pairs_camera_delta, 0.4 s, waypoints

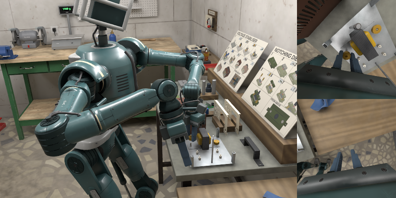R 108 171 808, 32 93 17, -1 18 -98, 27. L 179 161 1200, 4 92 39, 67 26 -69, 22. Base. Camera 1524, -4 -92 -38

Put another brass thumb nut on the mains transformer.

R: position x=+0 y=+0 z=+1 rotation rx=+0.0 ry=+0.1 rz=+0.4 | L: position x=+0 y=+5 z=+1 rotation rx=+0.1 ry=+0.7 rz=-0.3 grip=-8 | base forward=+0 left=+0 turn_left=+0.0
